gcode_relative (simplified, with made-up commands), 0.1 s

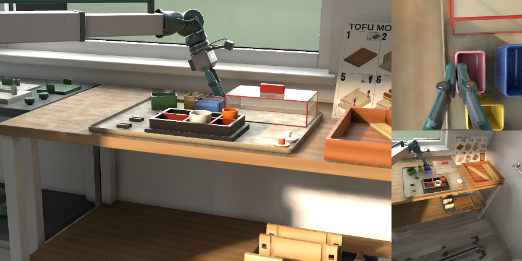R 779 -635 52, 1 -42 -91, -100 -1 0, 2. Base. Camera -1052 -1285 467, 90 36 -27, 37 -93 0

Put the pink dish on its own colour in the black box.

G91 G1 X-0.5 Y-0.2 Z5.5 A0.0 B0.0 C0.0 S0.3
